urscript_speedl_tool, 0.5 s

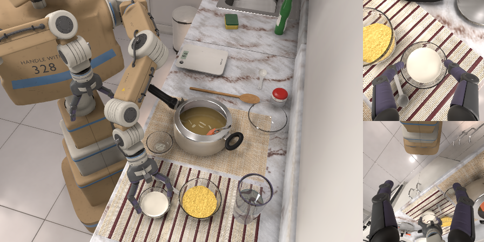R -282 735 618, 0 100 0, 88 0 48, 126, tips 0 -74 146, 0 74 147. L -84 872 362, 27 83 -49, -87 0 -49, 88, tips 0 54 146, 0 -51 147. Camera 919, 0 79 61, 100 0 0

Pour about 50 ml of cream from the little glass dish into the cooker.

speedl(in_tool([0.000, 0.000, 0.000, 0.00, 0.00, 0.00]), a=5) # right
rq_move(0) # right
set_thumb([0.000, 0.000, 0.000]) # right
set_index([0.000, 0.000, 0.000]) # right
speedl(in_tool([0.020, -0.038, -0.093, 0.04, 0.00, -0.06]), a=5) # left
rq_move(107) # left
set_thumb([0.000, 0.000, 0.000]) # left
set_index([0.000, 0.000, 0.000]) # left
